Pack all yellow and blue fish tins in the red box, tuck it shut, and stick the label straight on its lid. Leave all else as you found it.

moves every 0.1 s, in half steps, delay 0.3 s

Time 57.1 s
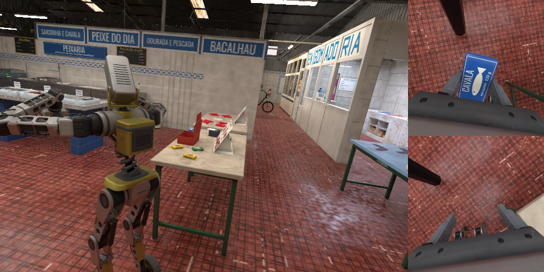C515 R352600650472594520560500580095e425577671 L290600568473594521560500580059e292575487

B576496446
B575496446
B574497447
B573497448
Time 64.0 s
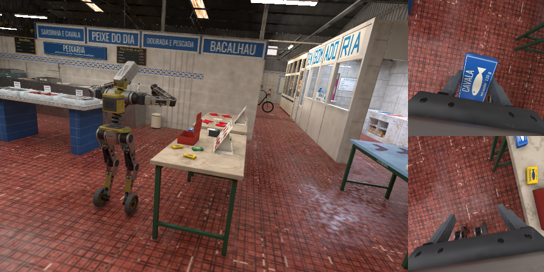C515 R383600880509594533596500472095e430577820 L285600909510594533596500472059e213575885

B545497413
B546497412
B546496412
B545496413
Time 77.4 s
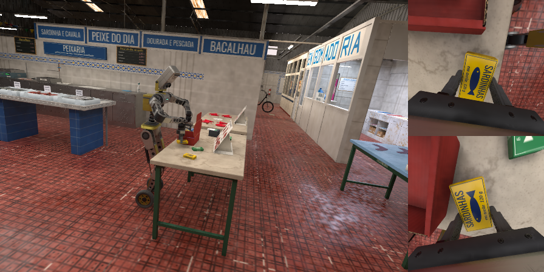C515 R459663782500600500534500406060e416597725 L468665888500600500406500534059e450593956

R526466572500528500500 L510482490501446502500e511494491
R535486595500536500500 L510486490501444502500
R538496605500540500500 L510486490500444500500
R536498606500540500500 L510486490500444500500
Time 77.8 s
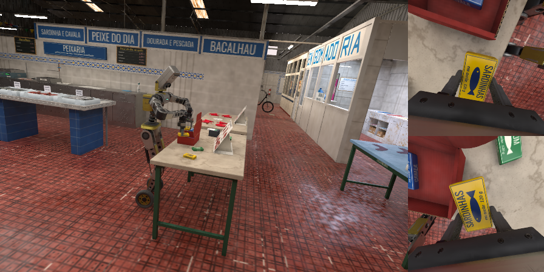C515 R462650790500600500522500402060e424595728 L470658886500600500400500503059e452591955

R536496606500540500500 L510486490500444500500
R535496600502538499500 L510488490500444500500
R523496563502524499500 L509488491500444500500
R507498521 L510486490500444500500
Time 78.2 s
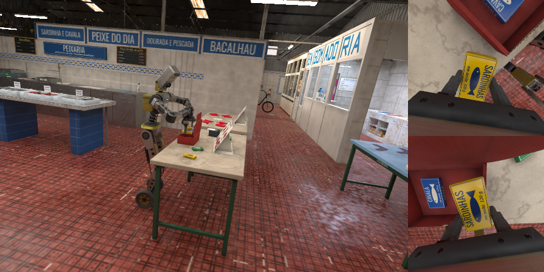C515 R470649812499600499492499400060e442603747 L472655884500600500407500462059e454591953

L509486488500444500500
R499500498 L509486488500444500500e510496490
L511486491500442500500
L511486491500442500500
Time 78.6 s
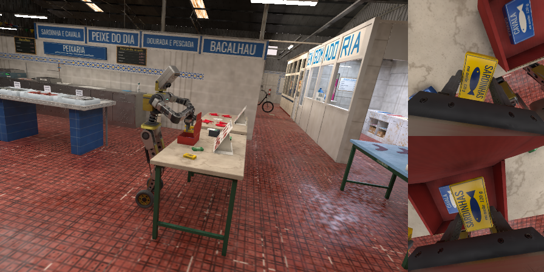C515 R473649820500600500482500402060e447604754 L474653882500600500427500431059e455592952

L509486491500446500500
L509488491500452500500
L506492494500468500500
L503496496500486500500
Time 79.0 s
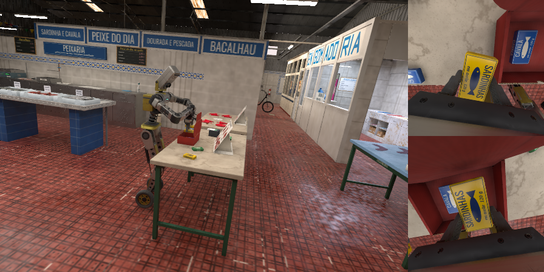C515 R473649820500600500482500402060e447604754 L477650880500600500462500407059e456592949

L499498498500496500500
hold
L500500500
hold
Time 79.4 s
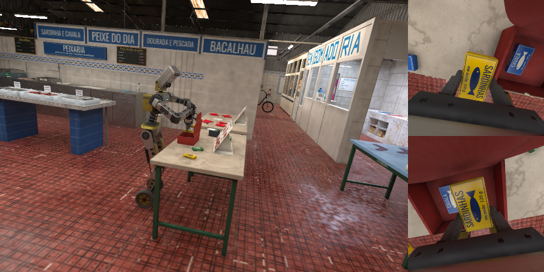C515 R473649820500600500482500402060e447604754 L478649879500600500482500402059e457592948

R500504500
R500532500e496504497
R499564498500502500500e488520500
R499578498e485530502
R497578499 L500498500
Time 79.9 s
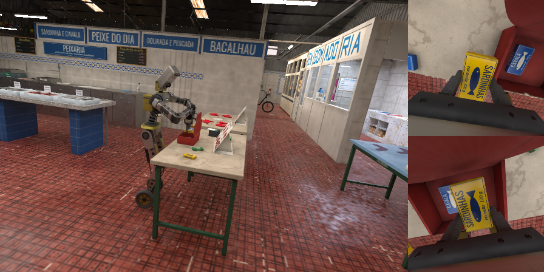C515 R473651820500600500482500402060e447605754 L478649879500600500481500402059e457592948

R498576501
R500570500
R500554500
R500536500499500498517
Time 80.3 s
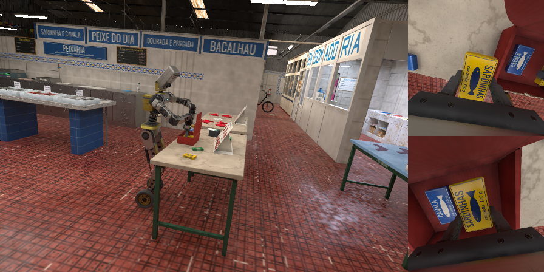C515 R473666820499600500481500402060e444610754 L478649879500600500481500402059e458592948

R500516500
hold
hold
R500500500
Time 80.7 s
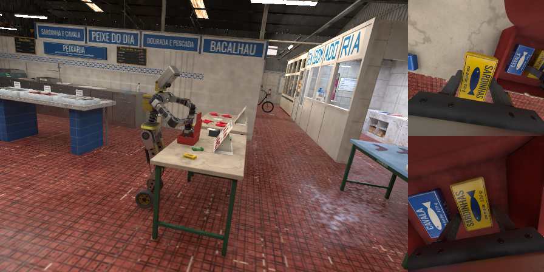C515 R473677820500600500481500402077e442615755 L478649879500600500481500402059e458592948

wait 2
R500458500
R500416500 L501500493
R501398497e518458488 L505498463
R500408491501502502503e515458485 L509498429
R497434463 L511498412
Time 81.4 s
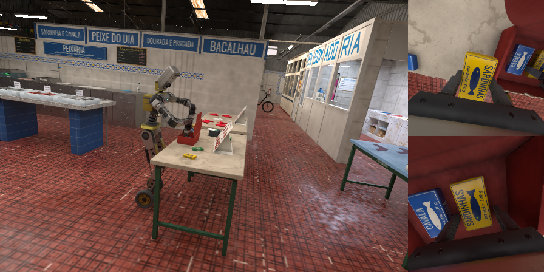C515 R473674820500600500481500402077e442614755 L478649879499600500481500402059e458592948

R494462435500504500506 L510500410
R492484411500506500500 L510498410
R491498397498506501504 L510498410499502498500e531502412
R491502393500506500500 L510498410e526498415
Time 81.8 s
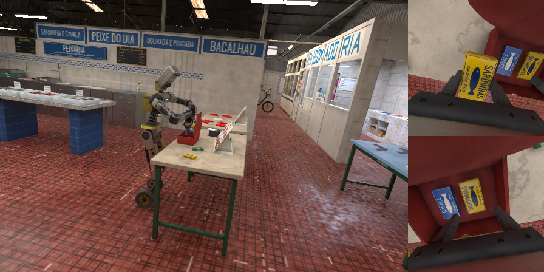C515 R472654815500600500480500402083e442604747 L479649864499600500481500402059e466595932

R491502393500506500504 L508498415e519498419
R493502392500506500500 L505498447
R495504393498506501500
R501504394498508501500
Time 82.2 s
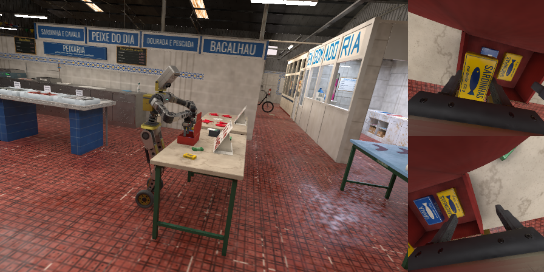C515 R471653796500600500476500403087e431601735 L481649847500600500481500402059e471595918

R506502396500508500504
R511502396500506500500
R518502396500506500500
R526502399500506500500
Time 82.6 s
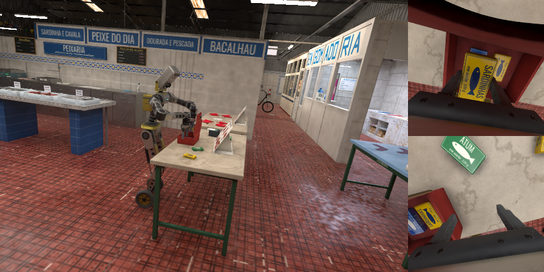C515 R470654773500600500471500404091e416594725 L482649840500600500481500402059e472595912

R531502398500506500500
R533502399498506501500e502490499
R536502400498508501500e513492502
R539502401499506498500
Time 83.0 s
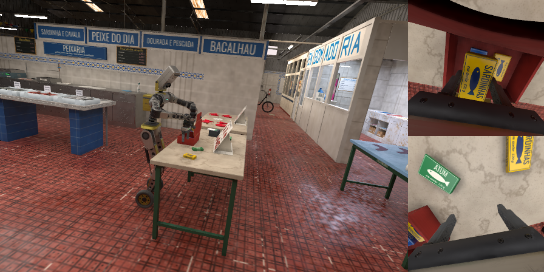C515 R475654748500600501466501406095e408590721 L482649840500600500480500402059e472595912

R539502401499506498500
R536502404497506499500
R533502415498506501500
R524500443
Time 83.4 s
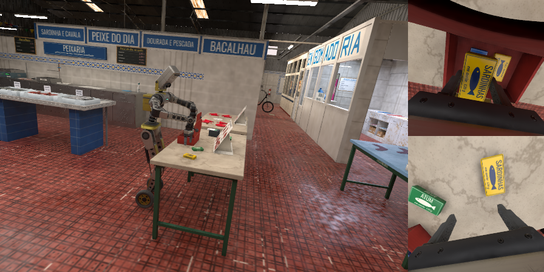C515 R483655726500600501462501408095e412589722 L482649840500600500480500402059e472595912

R511500475
R503500494
hold
hold
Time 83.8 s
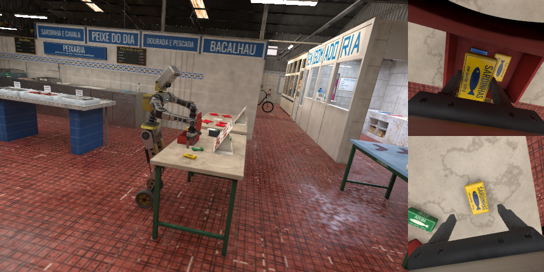C515 R488655712499600501459500409095e418591725 L482649840500600500481500402059e472595912

R501532497 L500536500
R500562496500498500500 L500572500
R500576496 L500590500
R501570497499498498500 L502582499500502500500
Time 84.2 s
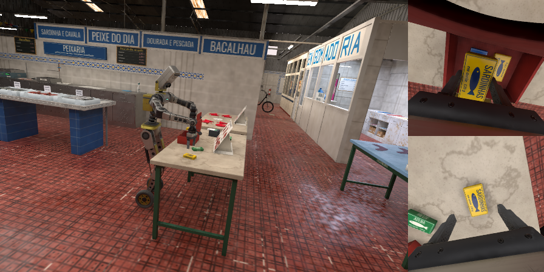C515 R489657711500600500459500409095e419592725 L482651840500600500481500402059e472596912

R499566498 L500562500
R498560501 L500540500
R500538500 L500518500
R500512500500500500500
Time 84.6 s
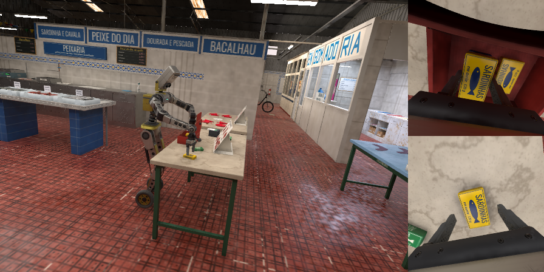C515 R488673710500600500460500408095e422598728 L482668840500600500480500402059e469605911

hold
R500498500500500500460 L500500500500500500517
R500500500500500500460
R500500500500500500460
